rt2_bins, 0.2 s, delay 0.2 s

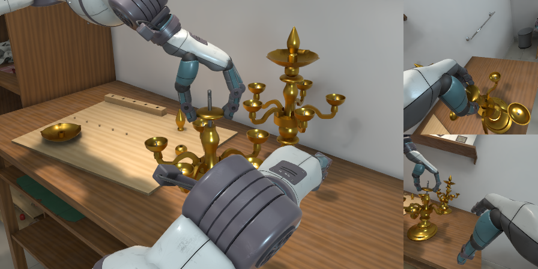R 603 -498 277, 29 43 -86, 88 23 41, 119, tips 21 -14 152, 30 130 154, 6 130 155. L 690 -171 299, 2 -4 -100, -94 34 -4, 52, tips 21 -21 153, 33 -93 155, 9 -94 154. Base. Camera 236 -939 664, 44 79 -42, 86 -50 -3

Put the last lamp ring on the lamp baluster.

0 128 128 128 128 128 128 0 128 128 128 128 128 128 128 128 128 128 128 125 128 128 128 147 128 132 128 128 127 129 128 126 128 128 128 128
